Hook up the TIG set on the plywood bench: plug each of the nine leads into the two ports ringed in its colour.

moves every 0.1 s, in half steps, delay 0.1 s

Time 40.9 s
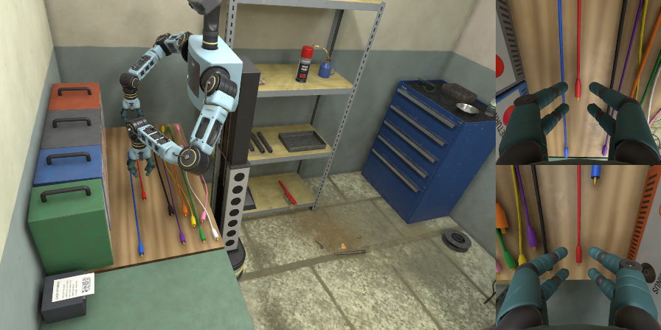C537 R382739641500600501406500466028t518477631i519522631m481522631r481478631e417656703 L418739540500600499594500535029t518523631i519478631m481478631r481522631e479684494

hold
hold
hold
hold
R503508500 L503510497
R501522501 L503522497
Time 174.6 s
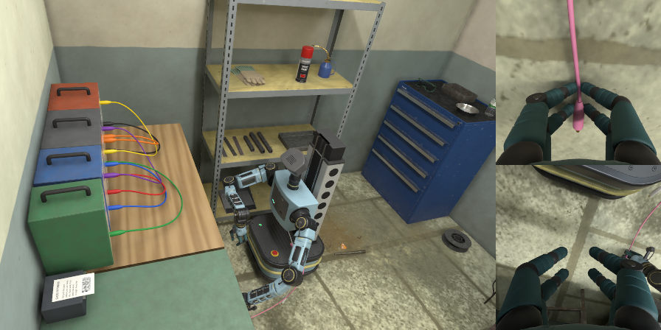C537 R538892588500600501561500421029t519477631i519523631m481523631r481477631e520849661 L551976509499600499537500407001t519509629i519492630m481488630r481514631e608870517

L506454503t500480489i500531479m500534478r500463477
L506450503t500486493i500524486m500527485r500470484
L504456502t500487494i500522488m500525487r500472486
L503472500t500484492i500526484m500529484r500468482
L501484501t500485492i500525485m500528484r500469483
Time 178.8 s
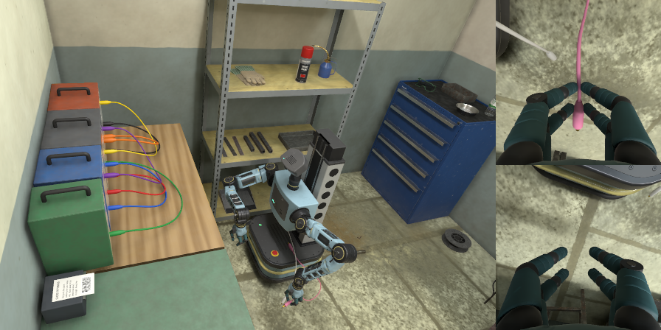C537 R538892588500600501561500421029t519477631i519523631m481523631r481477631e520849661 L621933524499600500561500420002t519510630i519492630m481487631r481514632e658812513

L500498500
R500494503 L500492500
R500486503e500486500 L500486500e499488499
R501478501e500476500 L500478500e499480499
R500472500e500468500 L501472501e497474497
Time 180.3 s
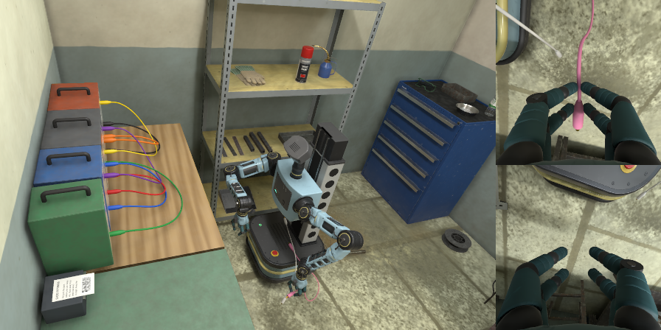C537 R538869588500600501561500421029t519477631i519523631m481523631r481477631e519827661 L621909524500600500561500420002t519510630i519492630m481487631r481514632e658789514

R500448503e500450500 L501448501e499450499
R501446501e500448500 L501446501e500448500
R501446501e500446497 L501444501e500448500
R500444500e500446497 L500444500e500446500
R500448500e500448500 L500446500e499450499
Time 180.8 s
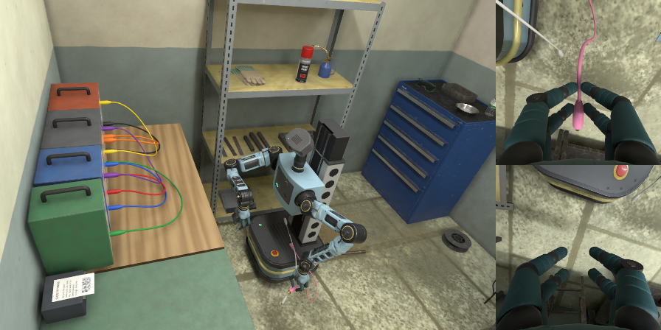C537 R538857589500600501561501421029t519477631i519523631m481523631r481477631e519816661 L621898524500600500561500420002t519510630i519492630m481487631r481514632e658777514

R501446501e500448500 L500446500e499448499
R501446501e500446500 L501444501e499448499
R500446503e500446500 L501446501e499448499
R500446503e500446500 L501446501e499448499
R501444501e500446500 L499444501e499448499
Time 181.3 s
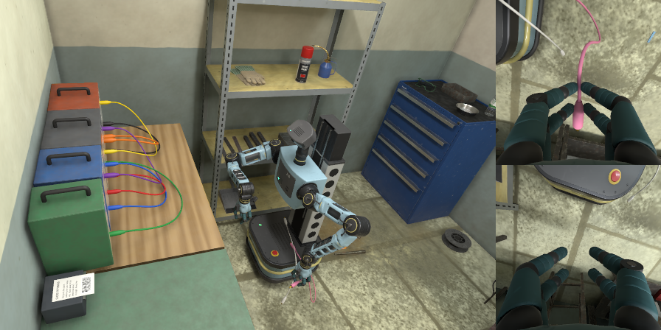C537 R538845589500600501561500421029t519477631i519523631m481523631r481477631e519803661 L621886523500600500561500420002t519510630i519492630m481487631r481514632e658765514

R500442500e500444497 L500442503e500446500
R500444500e500446497 L501444501e499448499
R501446501e500446500 L501446501e499448499
R501446501e500446500 L500446500e499448499
R501444501e500444500 L501444501e500446500
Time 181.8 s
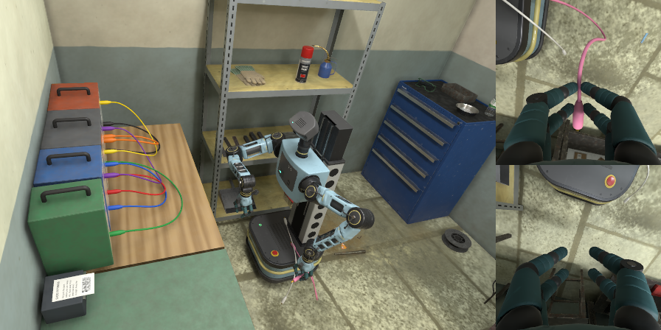C537 R538833588500600501561500421029t519477631i519523631m481523631r481477631e519791661 L621873523500600500561500420002t519510630i519492630m481487631r481514632e658753514

R500444503e500444500 L501444501e500446500
R500444503e500446500 L500444503e499446499
R501444501e500446500 L499442501e500446500
R501444501e500446497 L500444500e500446500
R501446501e500448497 L501446501e500448500
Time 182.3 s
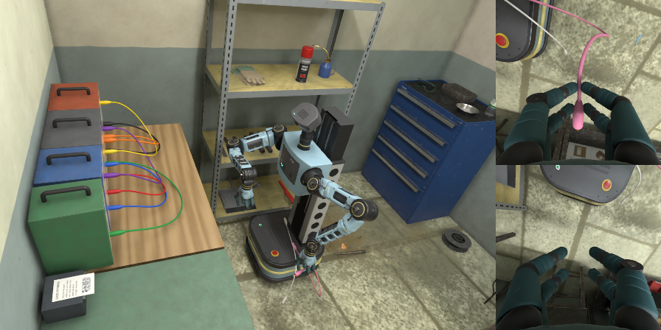C537 R538820588500600501561500421029t519477631i519523631m481523631r481477631e519779661 L621861523500600500561500420002t519510630i519492630m481487631r481514632e658741514

R501446501e500448500 L501446501e499448499
R501446501e500448500 L501446501e499448499
R500446503e500446500 L501444501e499448499
R500446503e500446500 L501446501e499448499
R500446503e499446499 L500444503e500448500
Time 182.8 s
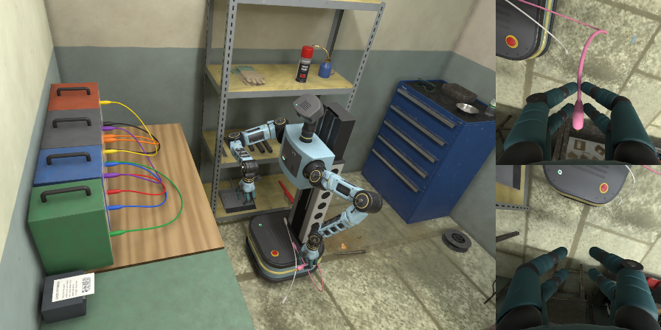C537 R538808589500600501561500421029t519477631i519523631m481523631r481477631e519767661 L621849523500600500561500420002t519510630i519492630m481487631r481514632e658729514

R501448501e500448497 L500448503e499450499
R501450501e500450497 L501450501e499452499
R501452501e501452499 L501454501e497456497
R501458501e500452500 L501458501e497460494
R501466501e500458500 L500464503e497466494
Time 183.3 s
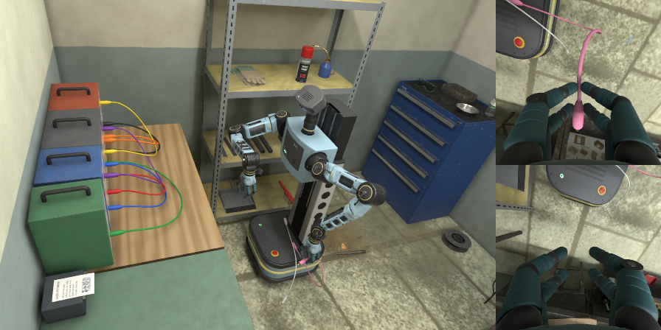C537 R538797588500600501561501421029t519477631i519523631m481523631r481477631e519755661 L621838523500600500561500420002t519510630i519492630m481487631r481514632e658717514

R500474503e500470500 L501472501e497474497
R500482503e500482500 L500480500e499484499
hold
R501494501
hold
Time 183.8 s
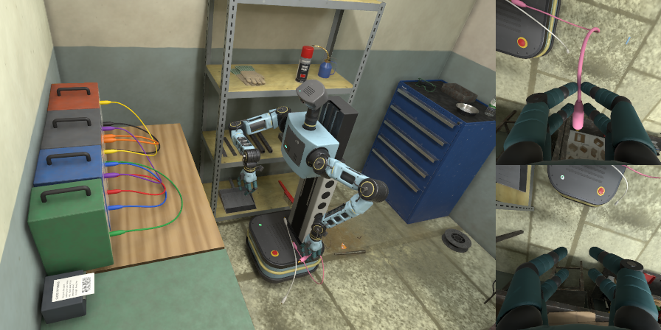C537 R538793588500600501561500421029t519477631i519523631m481523631r481477631e520749662 L621833523500600500561500420002t519510630i519492630m481487631r481514632e658712513

hold
R501496501
R501492501 L501492501
R500486503e500488500 L501486501e500488500
R500480503e500480500 L500478503e499480499
R500472503e500470500 L500470503e499474499
R501464501e501464499 L501464501e499466499
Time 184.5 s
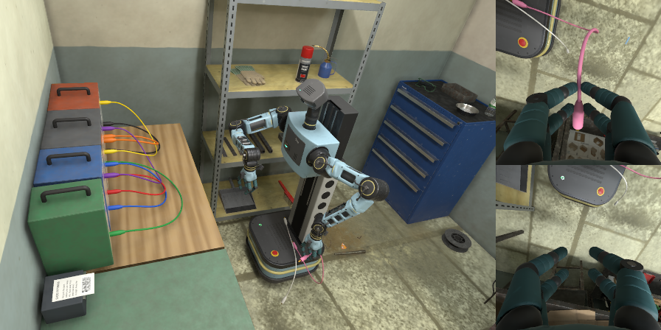C537 R537791588500600501561500421029t519477631i519523631m481523631r481477631e520747662 L621831523499600500561500420002t519510630i519492630m481487631r481514632e658710513

R501456501e501456499 L501456501e499458499
R501450501e501450499 L501450501e499452499
R501444501e499444499 L501442501e500446500
R503436503e499442499 L501436501e500440503
R503432503e499442499 L500432503e501436504
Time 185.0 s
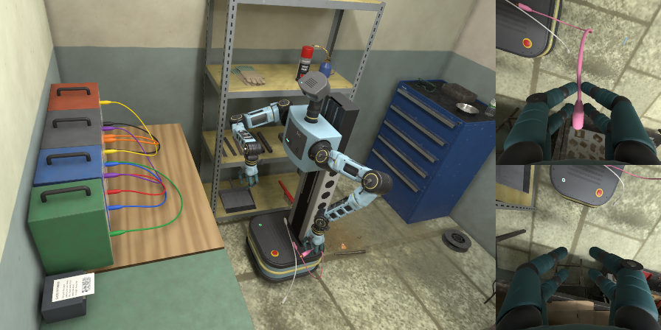C537 R537781588500600501561500421029t519477631i519523631m481523631r481477631e520737661 L621821523500600500561500420002t519510630i519492630m481487631r481514632e658700513

R500436503e499444499 L500436503e501440504
R500444503e500446497 L500442503e501446501
R500448503e500448497 L501448501e499450499
R501446501e500446497 L501446501e500448500
R501448501e500448497 L501448501e499450499
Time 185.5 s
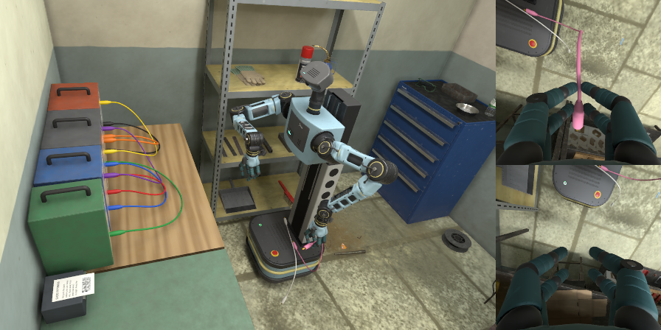C537 R538767588500600501561501421029t519477631i519523631m481523631r481477631e519725661 L621808523500600500561500420002t519510630i519492630m481487631r481514632e658686514

R501446501e500448497 L501446501e499450499
R500446503e501448499 L501446501e499448499
R500444503e500446500 L500444503e499446499
R500444503e500446500 L501444504e500446500
R503446503e499446499 L501446504e499448499
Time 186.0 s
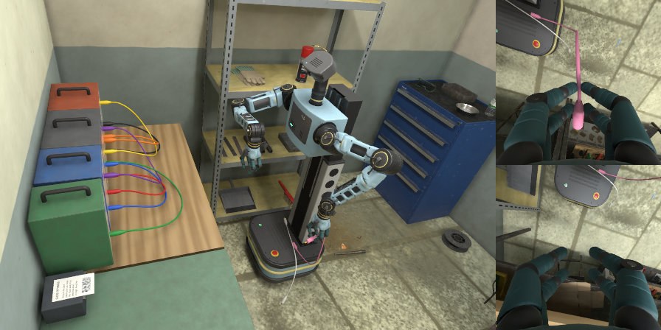C537 R537755588500600501561501421029t519477631i519523631m481523631r481477631e519713661 L621796523500600500561500420002t519510630i519492630m481487631r481514632e658674514

R503450503e500448497 L501448501e499452499
R501448501e500448497 L501446501e499450499
R501444501e500446497 L501444501e500446500
R501444501e500446497 L501446501e500448500
R501444504e499448499 L500446503e500448500
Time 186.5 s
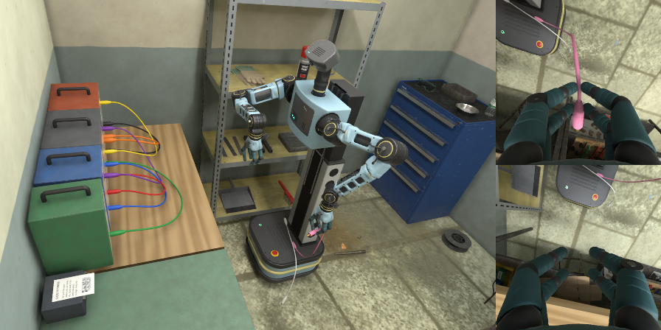C537 R538743588500600501561501421029t519477631i519523631m481523631r481477631e519701661 L621784523500600500561500420002t519510630i519492630m481487631r481514632e658662514

R501452504e500452500 L500450503e499454499
R500450503e500450500 L501448501e499450499
R501448501e501448499 L501446501e499448499
R501444501e500446497 L503444503e500446500
R503446503e501448499 L501446504e499450499
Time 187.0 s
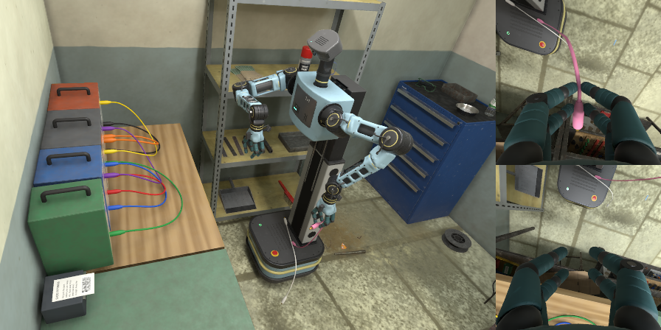C537 R537732588500600501561500421029t519477631i519523631m481523631r481477631e519689661 L621772523500600500561500420002t519510630i519492630m481487631r481514632e658651514

R501444504e499446499 L501444504e500448500
R500448503e500448500 L501448501e499450499
R500446503e500446497 L501446501t500486493i500522487m500526486r500472485e500448500
R501448501e500448497 L501446501t500485492i500524486m500528485r500470483e499448499
R503444503e500446497 L500444503t500484491i500526484m500530483r500468481e500446500
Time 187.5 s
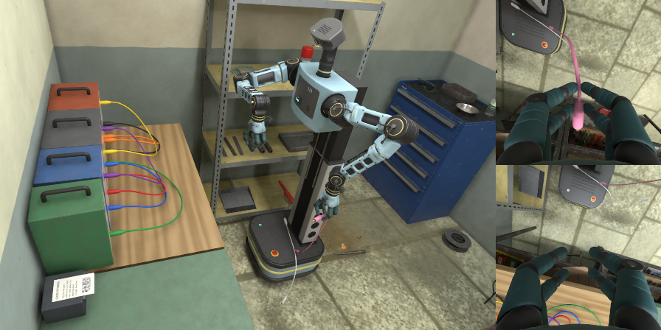C537 R537720588500600501561500421029t519477631i519523631m481523631r481477631e519677661 L621761523500600500561500420002t519510630i519492630m481487631r481514632e658639514

R503448503e501448499 L500448503t500482491i500527483m500531482r500466480e499450499
R501446504e500448500 L503446503t500480489i500531479m500535478r500463476e499448499
R500446503e500446500 L503444503t500477487i500534475m500538474r500460472e499448499
R500446503e500446497 L503444503t500476486i500535473m500539472r500458470e499448499
R501444501e500444497 L500444503t500475484i500536471m500540470r500457468e499448499
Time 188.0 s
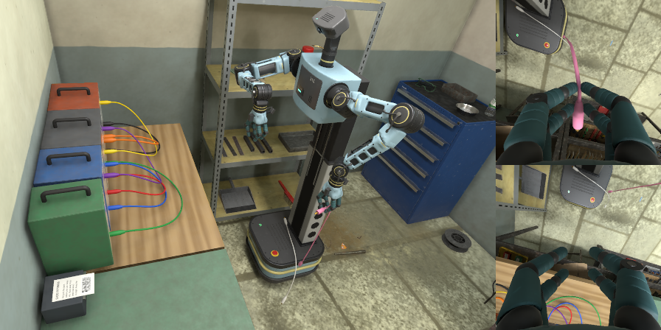C537 R538708588500600501561500421029t519477631i519523631m481523631r481477631e519665661 L621749523500600500561500420001t519510630i519492630m481487631r481514632e658627514

R503446503e500446497 L500446503e499448499
R503450503e500448500 L500450503e499452499
R501456504e500452500 L503456503e497458497
R500464503e500458500 L503464503e497464494
R500472503e501468499 L501470504e497474494
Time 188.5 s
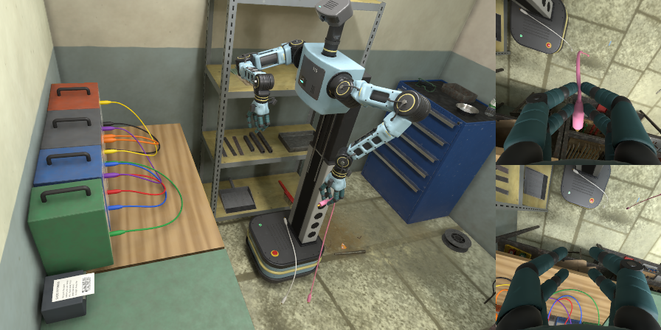C537 R538697588500600501561500421029t519477631i519523631m481523631r481477631e519653661 L621737523500600500561500420001t519510629i519493630m481488631r481514632e658616514

R501480504e501480499 L500478503e497482497
R503488503e500486497
Re500496497
hold
hold
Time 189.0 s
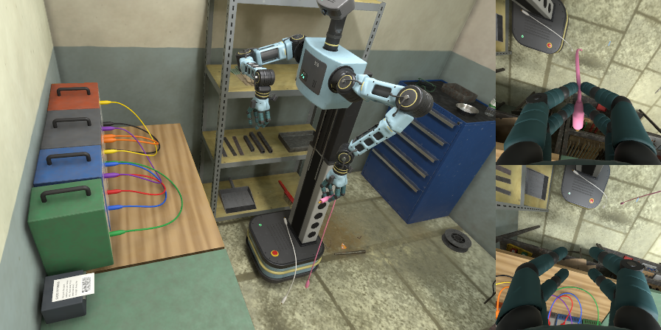C537 R538693588500600501561501421029t519477631i519523631m481523631r481477631e520649662 L621733523499600500561500420001t519510629i519493630m481488631r481514632e658612513

hold
hold
hold
hold
hold
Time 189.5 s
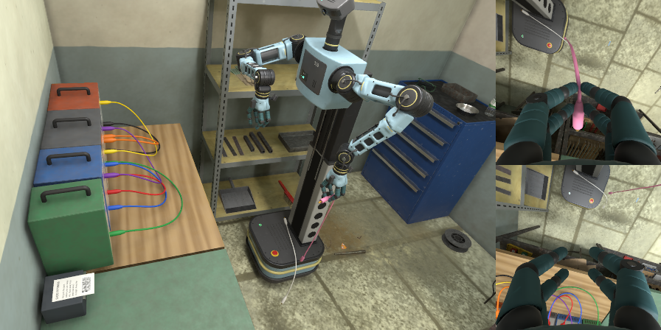C537 R538693588500600501561500421029t519477631i519523631m481523631r481477631e520649662 L621733523499600500561500420001t519510629i519493630m481488631r481514632e658612513

hold
hold
hold
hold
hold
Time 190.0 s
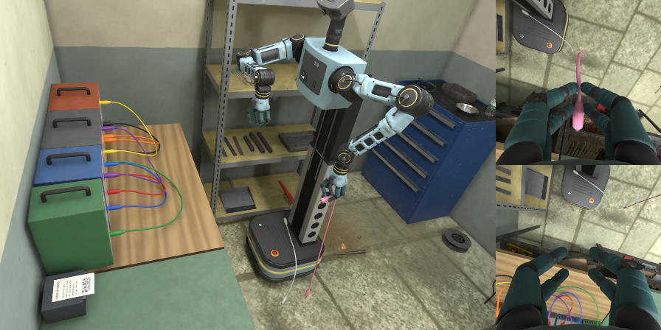C537 R538693588500600501561500421029t519477631i519523631m481523631r481477631e520649662 L621733523499600500561500420001t519510629i519493630m481488631r481514632e658612513

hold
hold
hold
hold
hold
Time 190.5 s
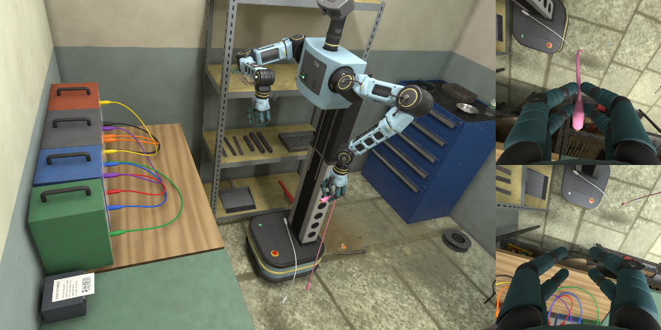C537 R538693588500600501561500421029t519477631i519523631m481523631r481477631e520649662 L621733523499600500561500420001t519510629i519493630m481488631r481514632e658612513

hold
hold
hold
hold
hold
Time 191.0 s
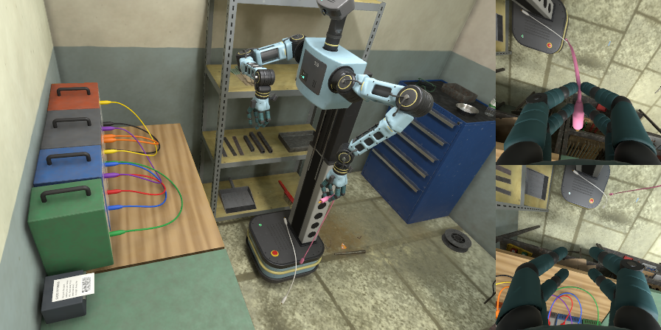C537 R538693588500600501561500421029t519477631i519523631m481523631r481477631e520649662 L621733523499600500561500420001t519510629i519493630m481488631r481514632e658612513

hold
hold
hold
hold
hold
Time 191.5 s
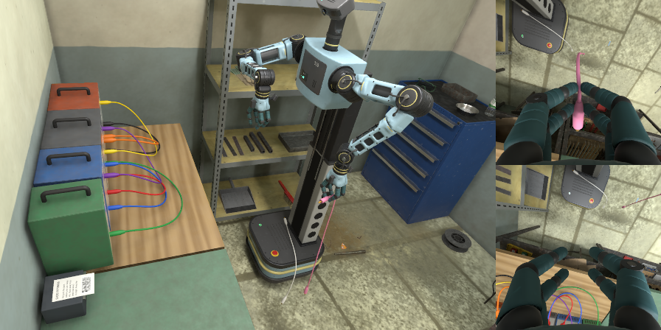C537 R538693588500600501561500421029t519477631i519523631m481523631r481477631e520649662 L621733523499600500561500420001t519510629i519493630m481488631r481514632e658612513

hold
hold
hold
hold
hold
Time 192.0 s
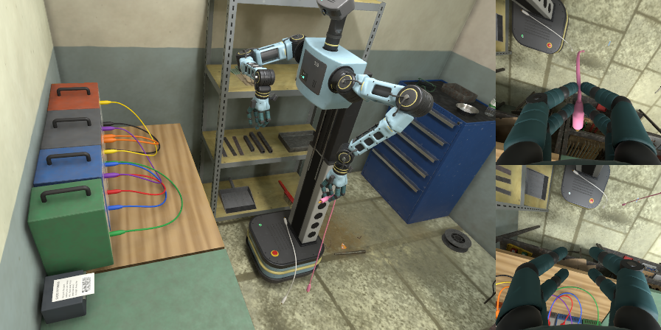C537 R538693588500600501561500421029t519477631i519523631m481523631r481477631e520649662 L621733523499600500561500420001t519510629i519493630m481488631r481514632e658612513

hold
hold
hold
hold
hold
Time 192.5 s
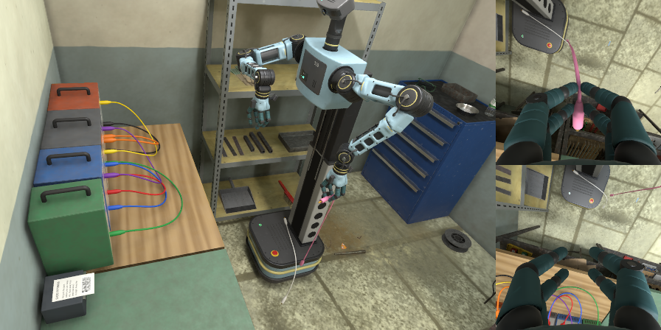C537 R538693588500600501561500421029t519477631i519523631m481523631r481477631e520649662 L621733523499600500561500420001t519510629i519493630m481488631r481514632e658612513

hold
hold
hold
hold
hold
